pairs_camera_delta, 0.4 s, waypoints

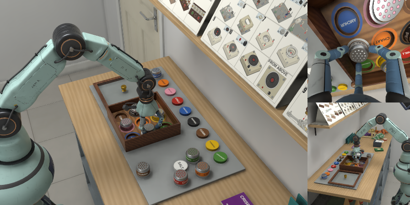R -23 104 1673, 5 77 63, 45 -58 68, 56, tips 0 -36 147, 31 18 146, -31 18 146. Base. Camera 2052, -5 -78 -62

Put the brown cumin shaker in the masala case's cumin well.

position x=-6 y=-12 z=-51 grip=+1 thumb thumb_x=+0 thumb_y=+0 thumb_z=+0 index index_x=+0 index_y=+0 index_z=+0 middle middle_x=+0 middle_y=+0 middle_z=+0 | base forward=+0 left=+0 turn_left=+0.0
